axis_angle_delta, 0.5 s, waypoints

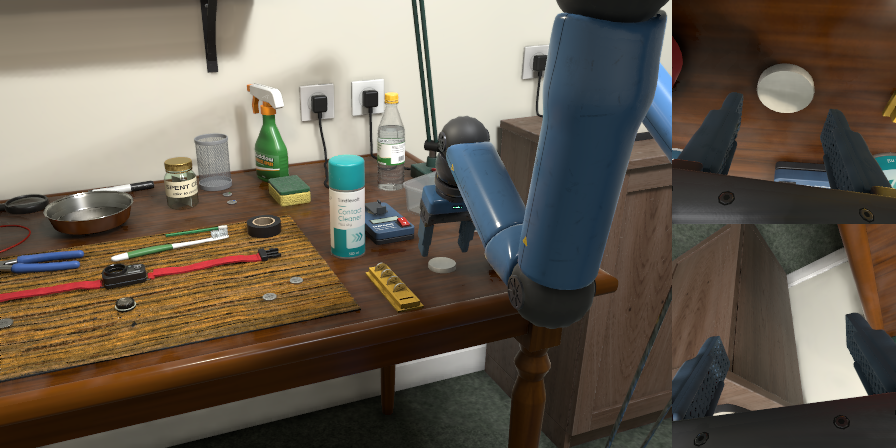R 603 -109 163, 43 -8 -90, 17 98 0, 94. L 498 217 46, 31 0 -95, 0 100 0, 64. Camera -508 591 533, 91 -16 -39, -19 -98 -3

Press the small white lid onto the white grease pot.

right position: 0.0 0.0 0.0
left position: 0.9 -0.1 -2.9
